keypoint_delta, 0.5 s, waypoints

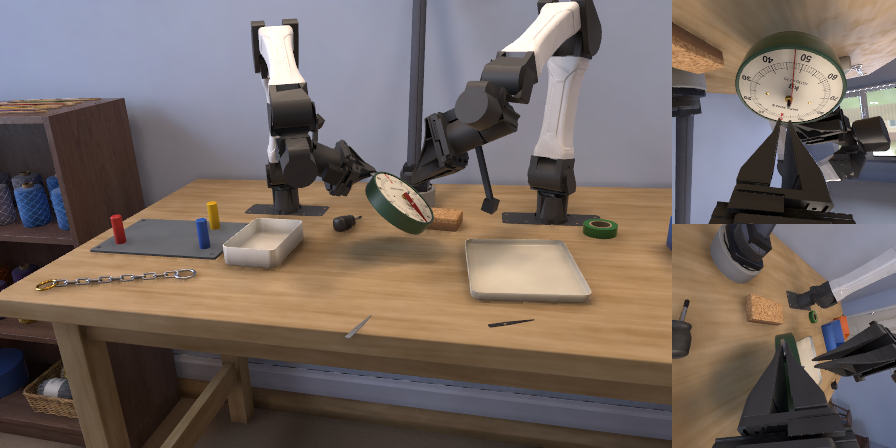R 49 283 1048, 85 47 26, 51 -84 -16, 6. L 136 288 979, -77 43 47, -62 -33 -71, 10. Camera 429, -2 35 94, 100 6 0

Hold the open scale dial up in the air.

R500501500503494498497504500 L518517497491500479485496485
